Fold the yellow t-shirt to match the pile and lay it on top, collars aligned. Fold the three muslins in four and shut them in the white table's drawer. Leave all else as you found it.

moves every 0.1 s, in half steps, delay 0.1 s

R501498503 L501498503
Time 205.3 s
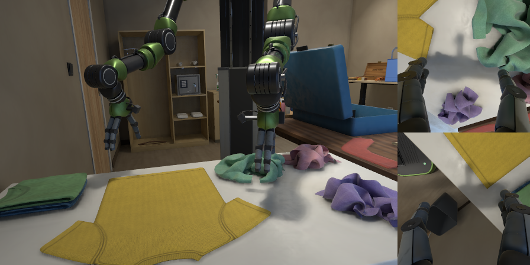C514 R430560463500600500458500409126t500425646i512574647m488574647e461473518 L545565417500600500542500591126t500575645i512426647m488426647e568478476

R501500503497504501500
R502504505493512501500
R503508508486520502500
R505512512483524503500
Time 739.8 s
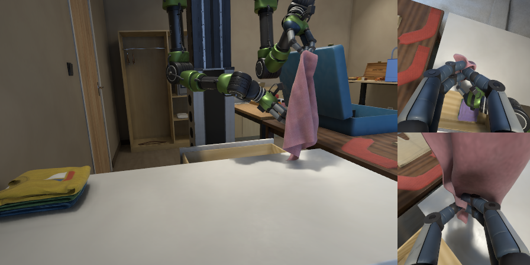C514 R580551472568561459448500414000t500495646i512503648m488504646e476505543 L588493468513583446406492466000t500506644i512495646m488498647e583504568

R468484510
R478490509502500501500
hold
R497498501
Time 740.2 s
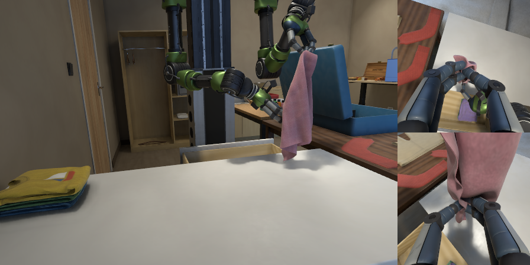C514 R575548473568562460449500414000t500495646i512503648m488504646e473504546 L588493468513583446406492466000t500506644i512495646m488498647e583504568

hold
hold
hold
hold
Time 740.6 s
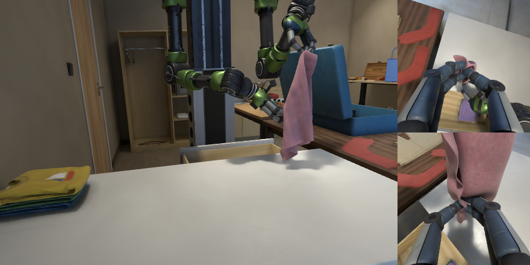C514 R575548473567562460449500414000t500495646i512503648m488504646e473504546 L588493468513583446406492465000t500506644i512495646m488498647e583504568

hold
hold
hold
hold
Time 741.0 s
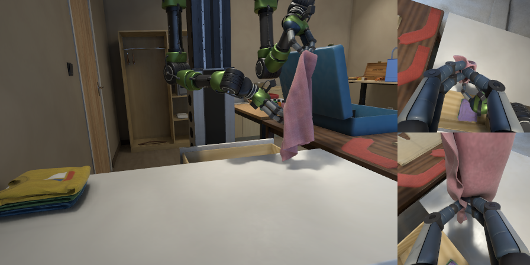C514 R575548473567562460449500414000t500495646i512503648m488504646e473504546 L588493468513583446406492466000t500506644i512495646m488498647e583504568

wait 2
R482488513500504500500 L502498501
R464476522499508502500 L503498499500498500500
R451468526499510502500 L505498498
R447464525501510503500 L504498497
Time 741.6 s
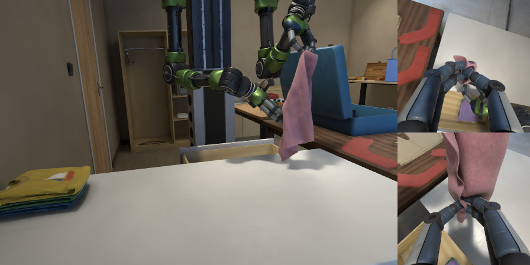C514 R572547475566562459447500415000t500495646i512503648m488504646e471504549 L588493467513583446407492465000t500506644i512495646m488498647e583504568

R445462519501512503500 L504498497
R447460511501514503500 L505498494498500499500
R445456501500516504500 L508500493
R446452491499518506500 L509500491
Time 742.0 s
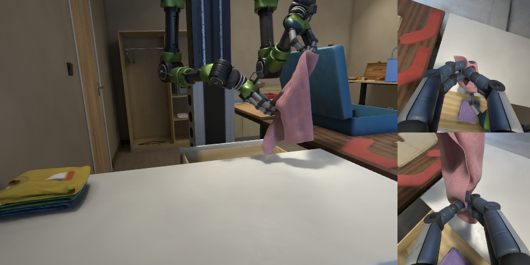C514 R562540478562564454441500419000t500495646i512503648m488504646e465502558 L589492466513583446407492465000t500506644i512495646m488498647e584504567

R444448483498520508500 L507498490498500499500
R443444475498522508500 L508498488
R446442470498522508500 L507498486498502499500
R448442465498522508500 L508500484499502497500
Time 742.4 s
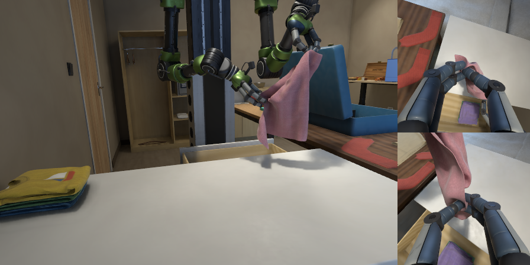C514 R552531475554566447432497427000t500495646i512503648m488504646e463501563 L591492464514582445407492465000t500506644i512495646m488498647e584504565

R457442460498522508500 L507500481497502496500
R463442454499520506500 L508498479
R471444447500518504500 L506498479495502497500
R475444440501516503500 L507498477495502497500
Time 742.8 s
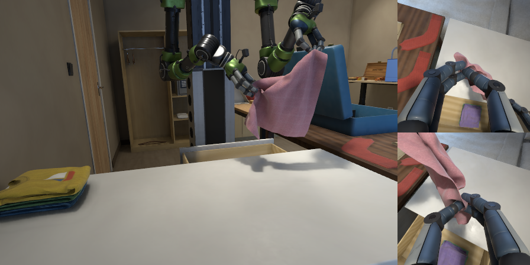C514 R544521467543568440423493436000t500495646i512503648m488504646e465501563 L592493461514582444406493466000t500506644i512495646m488498647e585503562

R480446434504516502500 L508496475495502497500
R484446429504514502500 L509496473495502497500
R490448427504514502500 L507496472496502498500
R494450428502514501500 L507498472496504498500
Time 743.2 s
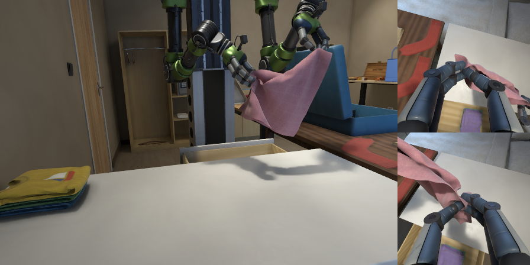C514 R540511455536569438418493444000t500495646i512503648m488503646e472504553 L594492456515580442406494468000t500506644i512495646m488498647e586503559

R496452433502514501500 L507496472495504497500
R499454436502512501500 L507496472494504495500
R500454442500510500500 L507496470494502495500
R502456443500510500500 L507496468496502495500
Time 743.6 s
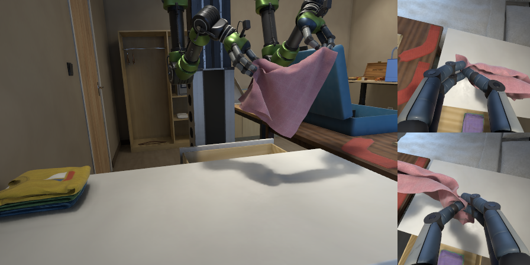C514 R539503442531571436413493451000t500495646i512504648m488503646e478504539 L595492450515578439405495470000t500506644i512495646m488498647e587502556

R503458445501508498500 L507498468495504497500
R505460446501508498500 L507498468495504497500
R506462449501508498500 L507496470495504497500
R508468454 L507496472496502495500
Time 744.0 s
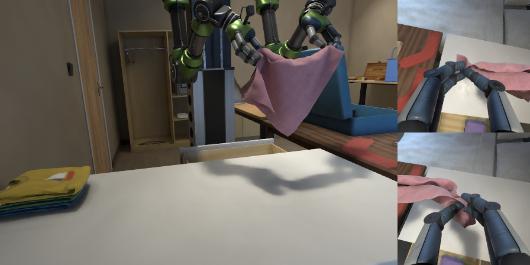C514 R540496432528571435411494455000t500495646i512503648m488503646e482503527 L597492444516576437404496472000t500506644i512495646m488498647e588501552

R506478471500504500500 L504496484
R502488487 L501498494
hold
hold
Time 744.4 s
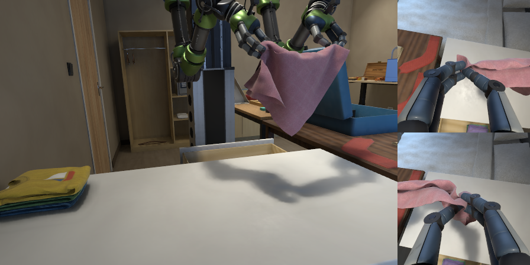C514 R541491425526571435410495458000t500495646i512503648m488503646e485502520 L598491440516575435404498473000t500506644i512495646m488498647e588500549

hold
hold
hold
hold
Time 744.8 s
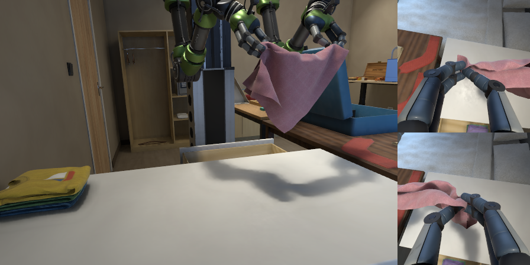C514 R541491425526571435409495458000t500495646i512503648m488503646e485501520 L598491440517574435404498473000t500506644i512495646m488498647e588500549

hold
hold
hold
hold
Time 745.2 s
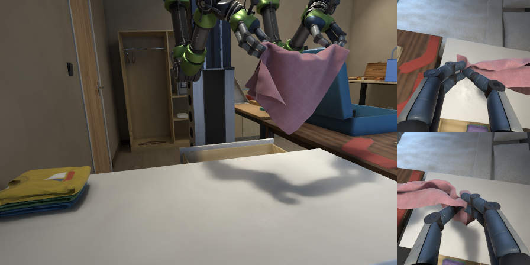C514 R541491425526571435409495458000t500495646i512503648m488503646e485502520 L598491440517574435404498473000t500506644i512495646m488498647e588500549

hold
hold
hold
hold
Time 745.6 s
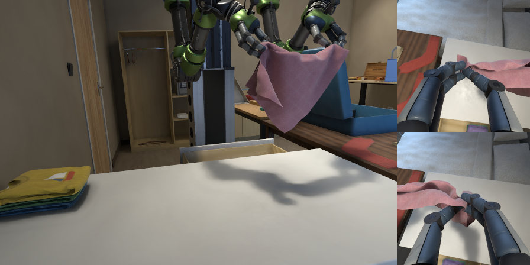C514 R541491425526571435409495458000t500495646i512503648m488503646e485502520 L598491440517574435404498473000t500506644i512495646m488498647e588500549

hold
hold
hold
hold
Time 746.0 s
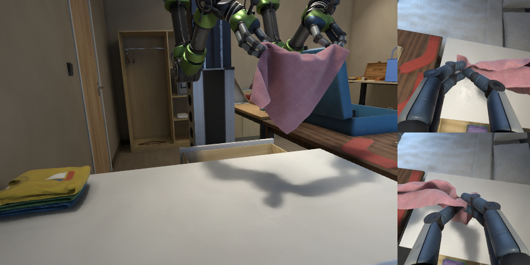C514 R541491425526571435409495458000t500495646i512503648m488503646e485502520 L598491440517574435404498473000t500506644i512495646m488498647e588500549

hold
hold
hold
hold
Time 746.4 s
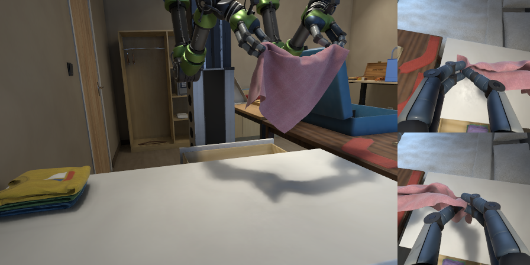C514 R541491425526571435409495458000t500495646i512503648m488503646e485502520 L598491440517574435404498473000t500506644i512495646m488498647e588500549

hold
hold
hold
hold
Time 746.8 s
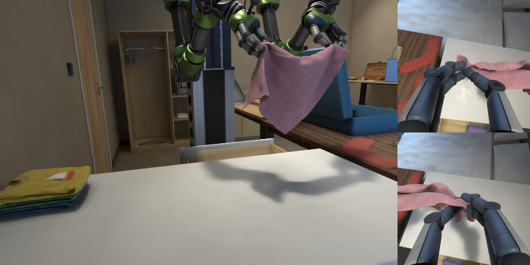C514 R541491425526571435409495458000t500495646i512503648m488503646e485502520 L598491440517574435404498473000t500506644i512495646m488498647e588500549

hold
hold
hold
hold
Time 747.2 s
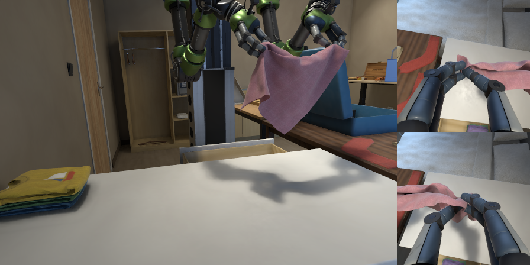C514 R541491425526571435409495458000t500495646i512503648m488503646e485502520 L598491440517574435404498473000t500506644i512495646m488498647e588500549

hold
hold
hold
hold
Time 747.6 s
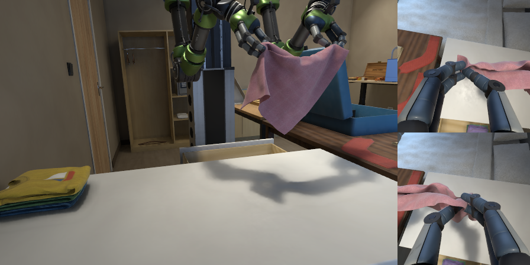C514 R541491425526571435409495458000t500495646i512503648m488503646e485502520 L598491440517574435404498473000t500506644i512495646m488498647e588500549

hold
hold
hold
hold
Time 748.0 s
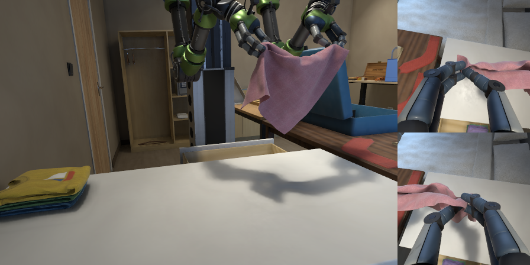C514 R541491425526571435409495458000t500495646i512503648m488503646e485502520 L598491440517574435404498473000t500506644i512495646m488498647e588500549

hold
hold
hold
hold
hold
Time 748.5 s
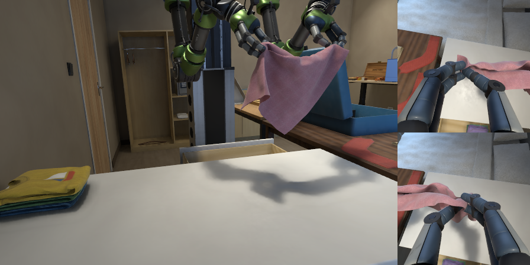C514 R541491425526571435409495458000t500495646i512503648m488503646e485502520 L598491440517574435404498473000t500506644i512495646m488498647e588500549

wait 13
Rt500524487i500485492
Ri500507500
Ri500507500
Rt500522487i500507499
Ri500507499
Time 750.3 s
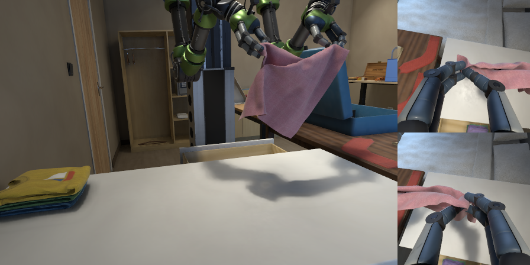C514 R541491425526571435409495458000t500499645i512511648m488506647e485502520 L598491440517574435404498473000t500506644i512495646m488498647e588500549

Ri500507499
Ri500508499
Ri500509499
Ri500510500
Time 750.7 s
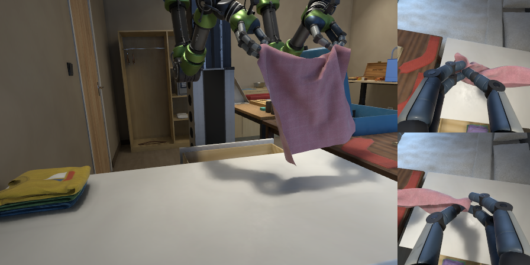C514 R541491425526571435409495458000t500500644i512519647m488506647e485502520 L598491440517574435404498473000t500506644i512495646m488498647e588500549

Ri500509500
hold
hold
hold
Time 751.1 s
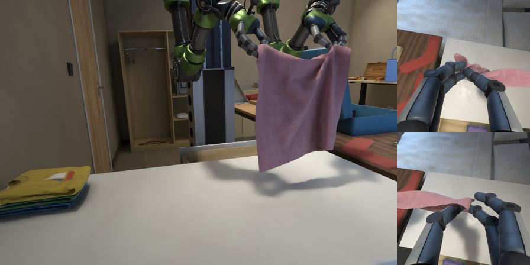C514 R541491425526571435409495458000t500500644i512528647m488506647e485502520 L598491440517574435404498473000t500506644i512495646m488498647e588500549

hold
hold
hold
hold
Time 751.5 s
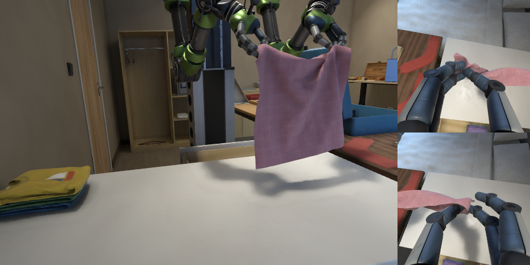C514 R541491425526571435409495458001t500500644i512529647m488506647e485502520 L598491440517574435404498473000t500506644i512495646m488498647e588500549

hold
hold
hold
hold
